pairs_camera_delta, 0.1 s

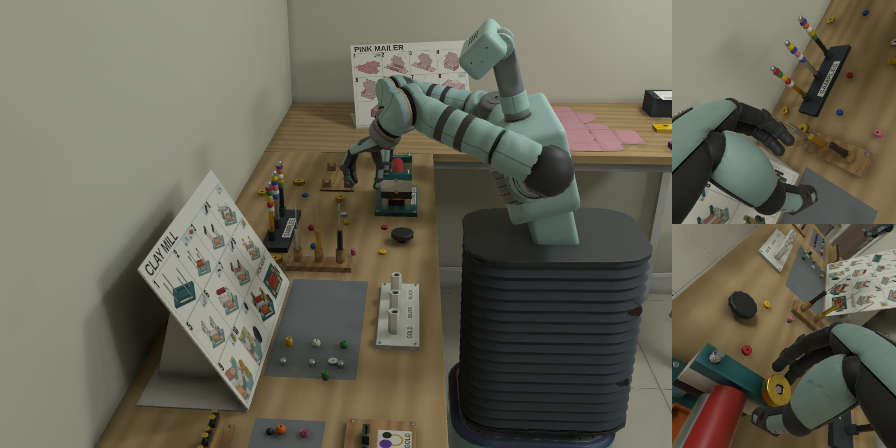R 130 -143 1836, 2 90 43, -32 41 -85, 34, tips 13 15 104, 20 63 105, 4 59 104. L 60 -87 1477, 2 90 43, 86 20 -48, 40, tips 12 -13 104, 20 -66 105, 5 -66 105. Base. Camera 783, -2 -90 -43

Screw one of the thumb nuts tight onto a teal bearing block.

R: position x=-3 y=+0 z=-1 rotation rx=+0.0 ry=+0.8 rz=+0.7 grip=-2 thumb thumb_x=+0 thumb_y=+0 thumb_z=+0 index index_x=+0 index_y=+0 index_z=+0 middle middle_x=+0 middle_y=-3 middle_z=-1 | L: position x=+1 y=+0 z=+0 grip=-1 thumb thumb_x=+0 thumb_y=+0 thumb_z=+0 index index_x=+0 index_y=+0 index_z=+0 middle middle_x=+0 middle_y=+0 middle_z=+0 | base forward=+0 left=+0 turn_left=+0.0
